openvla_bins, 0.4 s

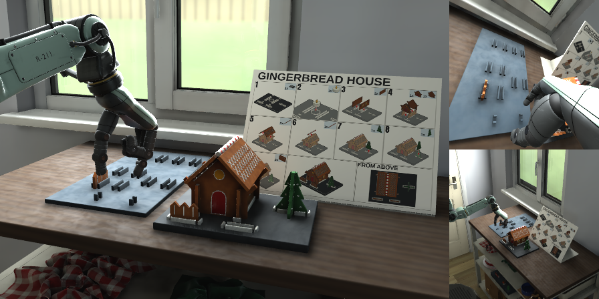R -208 36 868, -17 98 8, 72 7 69, 40, tips 20 15 149, 19 97 150, 8 52 89, -13 48 80. Base. Camera 351, 2 -96 -26

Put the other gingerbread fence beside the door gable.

115 127 138 140 185 134 88 128 128 128 128 128 128 128 128 128 128 128 128 128 128 128
